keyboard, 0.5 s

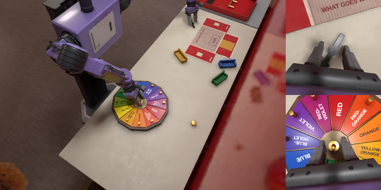R -8 977 592, 43 90 -12, -26 0 -97, 41. L 400 1006 1343, 23 91 -35, -83 0 -55, 48. Base. Camera 1029, 0 84 54, 100 0 0

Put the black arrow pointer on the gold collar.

R> a1 L> f1 x40
